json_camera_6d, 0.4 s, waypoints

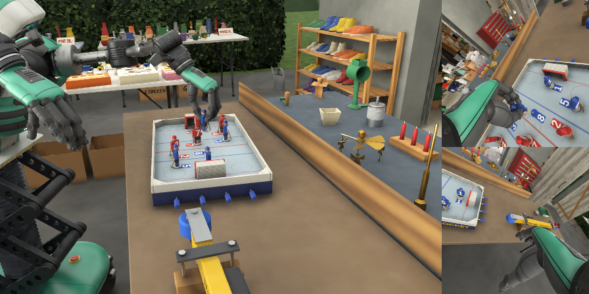R -311 -19 685, 3 92 39, 94 11 -32, 96, tips 15 -12 123, 21 106 124, 4 106 125, -13 107 122, -28 104 102. L -47 -85 1016, 3 92 39, -93 -12 35, 8, tips 15 -35 124, 23 -58 125, 6 -58 125, -10 -43 56, -22 -41 51. Base. Camera 468, -3 -92 -39
{"right": {"position": [-0.311, -0.019, 0.685], "rotation": [0.339, -0.380, 0.861, 0.941, 0.110, -0.322], "gripper": 0.096, "thumb": [0.015, -0.012, 0.123], "index": [0.021, 0.106, 0.124], "middle": [0.004, 0.106, 0.125], "ring": [-0.013, 0.107, 0.122], "little": [-0.028, 0.104, 0.102]}, "left": {"position": [-0.047, -0.085, 1.016], "rotation": [-0.370, 0.376, -0.849, -0.928, -0.116, 0.353], "gripper": 0.008, "thumb": [0.015, -0.035, 0.124], "index": [0.023, -0.058, 0.125], "middle": [0.006, -0.058, 0.125], "ring": [-0.010, -0.043, 0.056], "little": [-0.022, -0.041, 0.051]}, "base": [0.000, 0.000, 0.000]}

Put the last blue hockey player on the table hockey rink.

{"right": {"position": [-0.311, -0.020, 0.685], "rotation": [0.338, -0.380, 0.861, 0.941, 0.110, -0.322], "gripper": 0.096, "thumb": [0.015, -0.012, 0.123], "index": [0.021, 0.106, 0.124], "middle": [0.004, 0.106, 0.125], "ring": [-0.013, 0.107, 0.122], "little": [-0.028, 0.104, 0.102]}, "left": {"position": [-0.042, -0.059, 1.023], "rotation": [-0.354, 0.378, -0.855, -0.935, -0.110, 0.338], "gripper": 0.000, "thumb": [0.017, -0.055, 0.117], "index": [0.022, -0.049, 0.121], "middle": [0.005, -0.048, 0.120], "ring": [-0.010, -0.043, 0.056], "little": [-0.021, -0.041, 0.052]}, "base": [0.000, 0.000, 0.000]}
